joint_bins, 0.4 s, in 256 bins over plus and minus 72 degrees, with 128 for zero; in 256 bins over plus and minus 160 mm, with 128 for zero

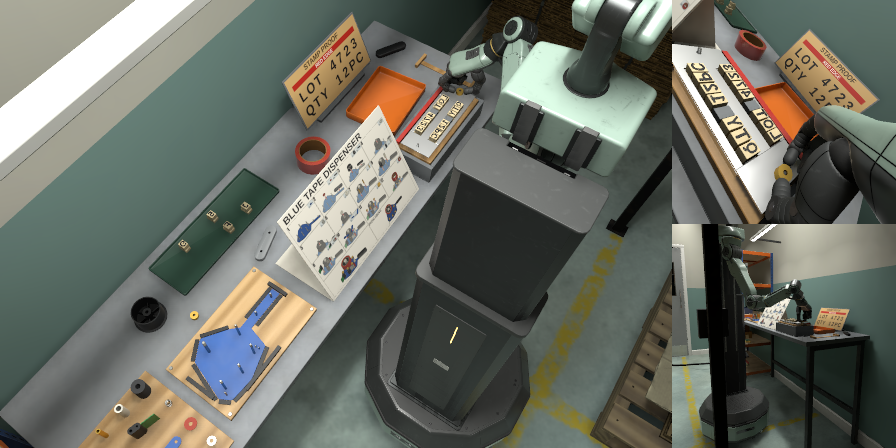R joints -28 26 87 39 -106 -74, 491 356 939, 0 0 -100, -42 91 0, 9, tips 23 36 129, 24 76 130, 8 52 89, -13 48 80. Torso joints 707. Base. Camera -706 -65 2296, 40 30 -87, 57 -82 -2

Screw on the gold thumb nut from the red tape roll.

124 111 155 106 153 185 1 128 136 126 129 121 125 128 128 122 128 128 123 128 128 128 128
